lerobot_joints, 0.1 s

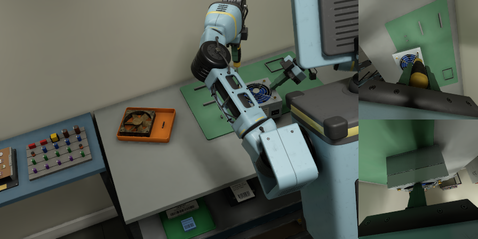R joints 86 25 -69 82 102 -54 -49, 554 22 113, 2 81 -59, -100 2 0, 0. L joints 136 17 -114 61 -62 87 99, 615 152 268, 0 -1 -100, 87 -49 1, 31. Torso joints 441. Base. Camera -572 575 1235, 69 -10 -71, -26 -96 -13
{"right_j1.pos": 85.6, "right_j2.pos": 25.1, "right_j3.pos": -68.9, "right_j4.pos": 81.9, "right_j5.pos": 102.0, "right_j6.pos": -54.0, "right_j7.pos": -48.6, "right_grip.pos": 0, "left_j1.pos": 136.3, "left_j2.pos": 17.1, "left_j3.pos": -114.1, "left_j4.pos": 60.8, "left_j5.pos": -62.2, "left_j6.pos": 87.0, "left_j7.pos": 98.8, "left_grip.pos": 28, "t1.pos": 440.8, "forward.pos": 0.0, "left.pos": 0.0, "turn_left.pos": 0.0}

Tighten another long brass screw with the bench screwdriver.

{"right_j1.pos": 85.6, "right_j2.pos": 24.8, "right_j3.pos": -69.4, "right_j4.pos": 81.4, "right_j5.pos": 101.5, "right_j6.pos": -54.3, "right_j7.pos": -48.4, "right_grip.pos": 0, "left_j1.pos": 138.2, "left_j2.pos": 16.2, "left_j3.pos": -118.0, "left_j4.pos": 60.5, "left_j5.pos": -58.6, "left_j6.pos": 85.7, "left_j7.pos": 126.1, "left_grip.pos": 0, "t1.pos": 440.2, "forward.pos": -0.1, "left.pos": 0.1, "turn_left.pos": 0.0}
